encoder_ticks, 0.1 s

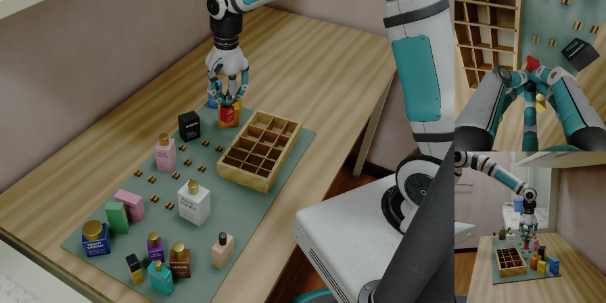R joints -18 24 98 2 61 25, 563 171 924, -6 1 -100, 99 -14 -6, 10, tips 0 -13 146, 12 -4 146, 8 10 146, -8 11 146, -12 -4 146. Torso joints 581. Base. Camera -215 538 1545, 66 -31 -69, -42 -91 1
1843,2317,3164,2067,2744,2332,10,0,-13,146,12,-4,146,8,10,146,-8,11,146,-12,-4,146,581,0,0,2048

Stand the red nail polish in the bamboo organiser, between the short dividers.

1842,2239,3264,2077,2751,2242,19,0,12,129,-21,7,119,-12,-16,119,12,-16,119,20,7,119,581,0,0,2048
